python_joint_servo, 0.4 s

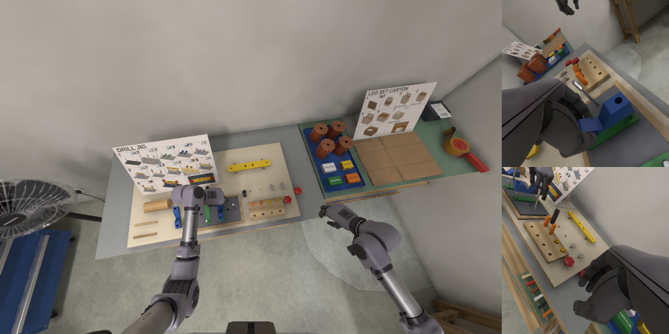R joints -34 41 129 41 -52 -14, 310 -319 187, 0 0 -100, 82 57 0, 22, tips 15 29 124, 22 66 126, 5 65 125, -11 40 66, -27 38 60. L joints 0 -2 97 34 -91 -78, 390 154 96, 0 0 -100, -17 99 0, 17, tips 14 -31 124, 22 -63 125, 5 -63 125, -12 -42 56, -28 -40 51. Torso joints 638. Base. Head 0 66. Camera 220 0 928, 41 0 -91, 0 -100 0
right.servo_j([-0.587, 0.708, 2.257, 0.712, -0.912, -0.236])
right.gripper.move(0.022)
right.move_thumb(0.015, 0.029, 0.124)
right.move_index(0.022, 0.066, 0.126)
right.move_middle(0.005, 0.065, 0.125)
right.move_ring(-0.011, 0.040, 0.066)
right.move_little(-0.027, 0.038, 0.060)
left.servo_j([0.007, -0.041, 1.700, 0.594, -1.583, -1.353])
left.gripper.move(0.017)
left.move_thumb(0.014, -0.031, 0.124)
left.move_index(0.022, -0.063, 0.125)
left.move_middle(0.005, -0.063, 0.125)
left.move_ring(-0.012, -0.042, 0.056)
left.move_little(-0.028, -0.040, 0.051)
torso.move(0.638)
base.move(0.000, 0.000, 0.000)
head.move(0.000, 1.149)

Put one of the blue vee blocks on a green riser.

right.servo_j([-0.587, 0.708, 2.257, 0.713, -0.911, -0.236])
right.gripper.move(0.021)
right.move_index(0.023, 0.067, 0.125)
right.move_little(-0.027, 0.037, 0.059)
left.servo_j([0.005, -0.040, 1.689, 0.594, -1.569, -1.361])
left.gripper.move(0.003)
left.move_thumb(0.021, -0.071, 0.103)
left.move_index(0.020, -0.042, 0.116)
left.move_middle(0.005, -0.043, 0.115)
left.move_little(-0.027, -0.040, 0.051)
